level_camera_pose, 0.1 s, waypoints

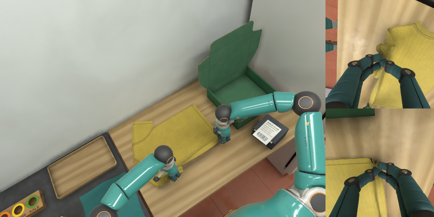R 121 1149 551, 0 100 -1, 52 -1 -86, 0, tips 0 -9 145, 12 4 146, -12 3 146. L -122 1106 368, 1 100 1, -71 0 70, 0, tips 0 8 145, 12 -3 146, -12 -4 146. Base. Camera 1189, -12 83 54, 99 15 0
R530787388500600499552499414000t500500500i500500500m500500500 L469777342501600501429500570000t500500500i500500500m500500500 B500500500

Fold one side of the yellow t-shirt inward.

R530786389499600499551500414000t500528482i500479487m500477487 L465775345501600501438500578000t500473484i500519489m500521489
